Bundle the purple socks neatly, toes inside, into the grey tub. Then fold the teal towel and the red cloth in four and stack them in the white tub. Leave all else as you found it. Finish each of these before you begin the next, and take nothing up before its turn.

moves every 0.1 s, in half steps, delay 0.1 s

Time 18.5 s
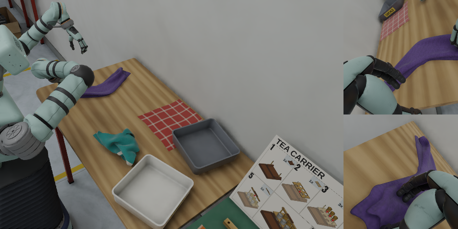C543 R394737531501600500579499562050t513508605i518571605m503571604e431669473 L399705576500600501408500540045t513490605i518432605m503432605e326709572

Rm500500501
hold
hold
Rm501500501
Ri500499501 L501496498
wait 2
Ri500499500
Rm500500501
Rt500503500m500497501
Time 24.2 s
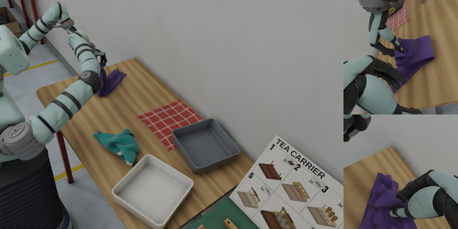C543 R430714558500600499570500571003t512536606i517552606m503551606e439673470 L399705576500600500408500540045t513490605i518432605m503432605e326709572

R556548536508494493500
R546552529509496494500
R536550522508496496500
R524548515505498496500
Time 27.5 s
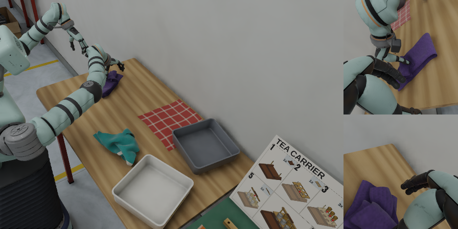C543 R444730568505600505567493574081t513489603i518589604m503590605e437688473 L400706575500600500406500535045t513490605i518432605m503432605e326709572

R512446474500492500500 L532516459500458500500
R524452451499484502500e552474459 L536516454500454500500e516518495
R538464428496474502500 L536518454500454500500e521514495
R547472416496468502500 L536518457500454500500e522506497
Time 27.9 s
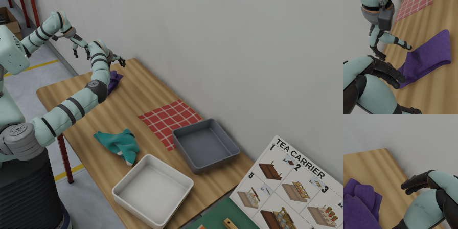C543 R448720561504600505559493580081t513489603i518589604m503590605e444682468 L407710567499600500400499503045t513490605i518432605m503432605e327712571

R548476414496468502500 L536518457501454498500
R547476413496468502500 L535518456501452498500
R547476413496468502500 L534520458498452499500
R547476413496466502500 L538522456498456499500
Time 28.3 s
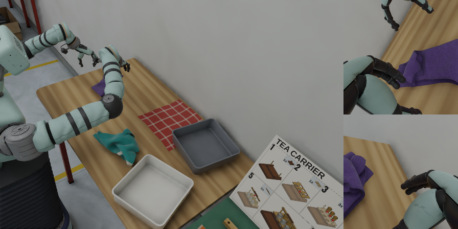C543 R459715542503600504538495592081t513489603i518589604m503590605e461681449 L415715558499600500405500468045t513490605i518432605m503432605e332710571

R547476413495466504500 L543528452500458500500e562496486
R548476414495468504500 L551538448500460500500
R548478414496468502500 L556550447501462498500
R541480424496472502500 L550554455501472498500
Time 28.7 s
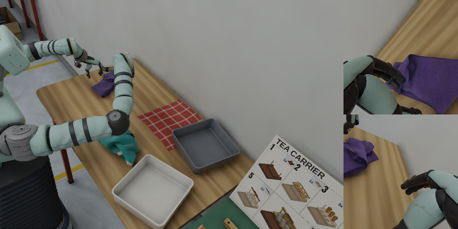C543 R469710524501600502514498599081t513489603i518589604m503590605e470683430 L426723547499600500420499439045t513490605i518432605m503432605e345707569

R531482441496478502500 L538554466
R516488465497486500500 L520548480
R505494486497494500500 L504538491
L498520499
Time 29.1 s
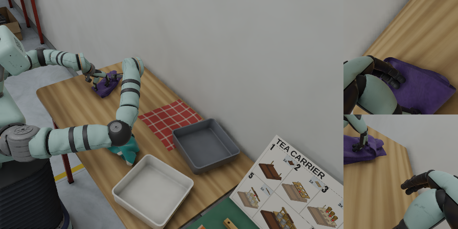C543 R475708513501600501500499600081t513489603i518589604m503590605e472684419 L433735541499600500426500433045t513490605i518432605m503432605e355712564

L497508500
Lt500499500
L498506499
Lm501500501
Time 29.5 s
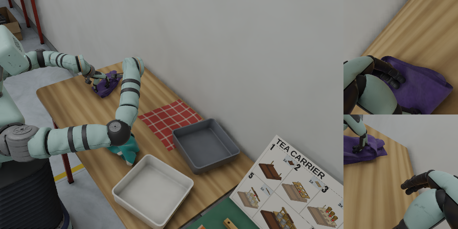C543 R475708513500600500500500600081t513489603i518589604m503590605e472684419 L433736541501600501426501433045t513490605i518432605m503432605e354714563

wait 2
R499496502 Lm501499501
hold
R499498502
hold
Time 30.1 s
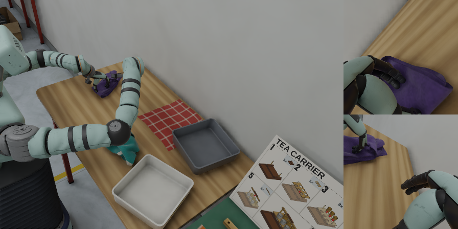C543 R475708513500600500500500600081t513489603i518589604m503590605e472684420 L433736541501600501426501433045t513489605i518432605m504432605e354714563

Lt499500500
Lm500499501
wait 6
Lm501498501
Lt500499499
hold
hold
L498504499t500497500i500502500m500501501
L498502499t500495501i500505500m500505500
hold
Lt500496500i500505500m500505500
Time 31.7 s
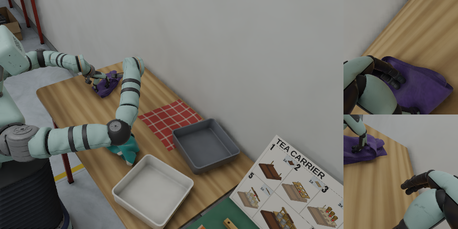C543 R475708513500600500500500600081t513489603i518589604m503590605e472684420 L433736541501600501426501433040t513486604i518434605m503434605e355714563

Lt500496500i500505500m500505500
Lt500496500i500505500m500505500
Lt500496500i500505500m500505500
Lt500496500i500505500m500505500
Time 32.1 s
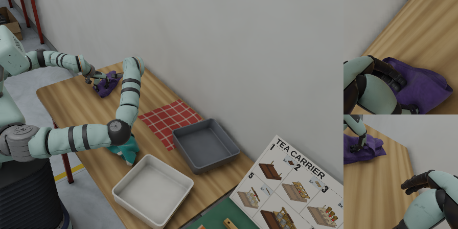C543 R475708513500600500500500600081t513489603i518589604m503590605e472684420 L433736541501600501426501433033t513483604i518437605m503438605e355714563

Lt500496500i500506500m500505500
Lt500496500i500506500m500505500
Lt500495500i500506500m500505500
Lt500495500i500506500m500505500
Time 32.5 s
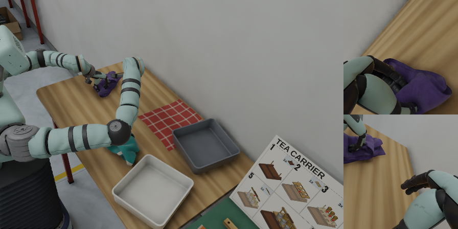C543 R475708513500600500500500600081t513489603i518589604m503590605e472684420 L433736541501600501426501433024t513479605i518443606m503443605e355714563

L496504499t500495500i500507500m500505500
Lt500495500i500507500m500505500
Lt500494499i500508499m500505500
Lt500493499i500509499m500506500
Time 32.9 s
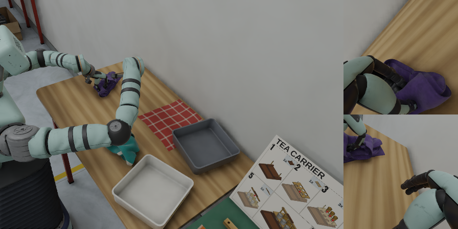C543 R475708513500600500500500600081t513489603i518589604m503590605e472684420 L433736541501600501426501433016t513476605i518448606m503447606e355714563

Li500503499m500506500
Lt499495500m500506500
Lt499497499i500505499m500502499
L497502500t500492498i500508498m500503498
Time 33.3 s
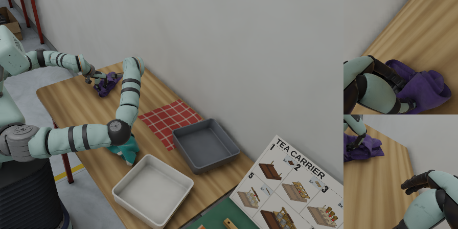C543 R475708513500600500500500600081t513489603i518589604m503590605e472684420 L433736541500600501426501433011t513475605i518451606m503451606e355714563

L500482507t501486496i499512497m500505498
L504458515t501484495i499512496m500505498
L508446526500498500500i499510496e510476500
L512444534500494500500t501485495i499510496m501505498e511478498
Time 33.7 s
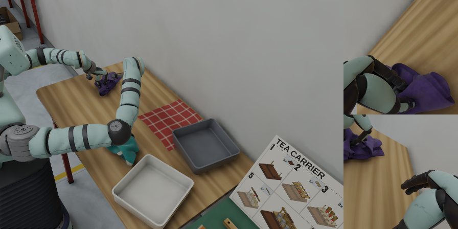C543 R475708513500600500500500600081t513489603i518589604m503590605e472684420 L434730544500600500426500433007t513473605i518455606m503453605e355711564

L517446545500486500500
L520452557500478500500
L526460566500476500500
L528470570501476498500
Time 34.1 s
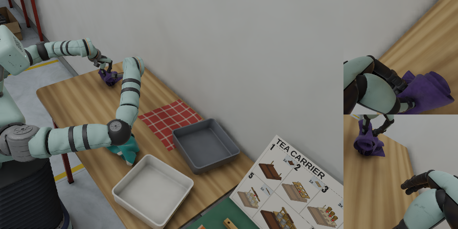C543 R475708513500600500500500600081t513489603i518589604m503590605e472684420 L439720555499600500435499424007t513473605i518455606m504453605e358704563

L528488570506476495500
L527504572510478493500
L525518571512480494500
L524526565512482494500
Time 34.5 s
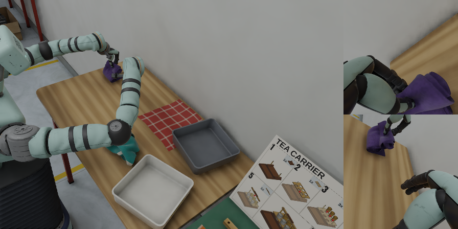C543 R475708513500600500500500600081t513489603i518589604m503590605e472684420 L446719572502600504449504414007t512473605i518455606m504453605e362701561

L519530549509486494500
L512534531506492495500
L506536519
L503534512
